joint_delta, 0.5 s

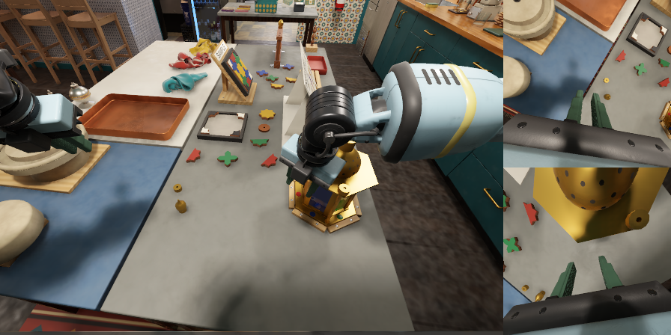R joints 124 32 -105 111 -92 76 118, 474 -114 170, 16 1 -99, -62 -78 -11, 43. L joints 120 69 -81 123 -101 91 65, 479 335 287, 42 7 -90, 19 -98 1, 16. Torso joints 443. Base. Head 0 47. Camera 173 0 555, 68 0 -73, 0 -100 0

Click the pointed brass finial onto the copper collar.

R455356478441387406289503 L496500498500498497500500 T502 B500500500
